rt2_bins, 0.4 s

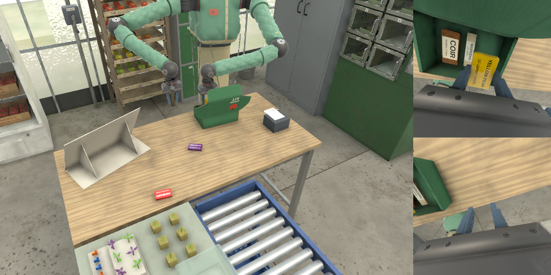R 771 -378 161, 0 0 -100, 27 -96 0, 37. L 771 -166 136, -1 0 -100, 27 -96 0, 49. Base. Camera 2336 -360 1135, -77 9 -63, 12 99 0

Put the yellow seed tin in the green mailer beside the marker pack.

0 128 129 128 128 128 128 169 130 123 114 129 128 127 153 128 128 128
